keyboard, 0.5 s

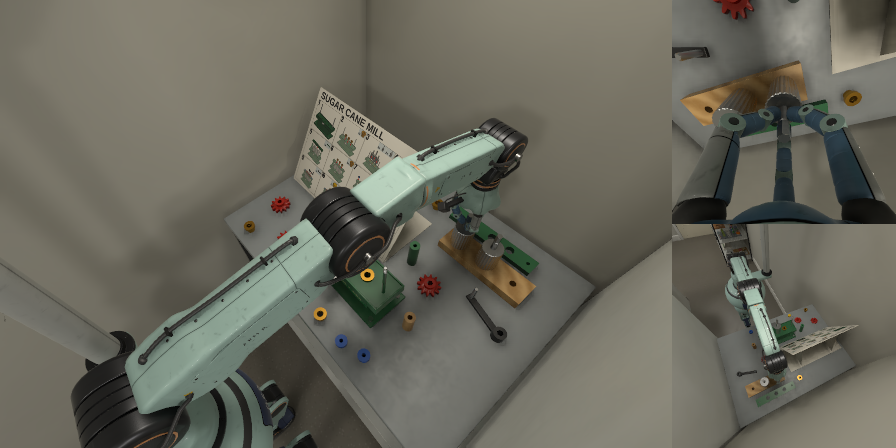R 270 696 483, 3 100 3, 12 -3 99, 9, tips 0 -13 146, 10 6 146, -11 6 147. Base. Camera 1659, -6 82 58, 100 7 0

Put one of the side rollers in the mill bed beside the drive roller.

> r13 x9 thumb 0 4 -2 index -4 -3 -3 middle 4 -2 -4
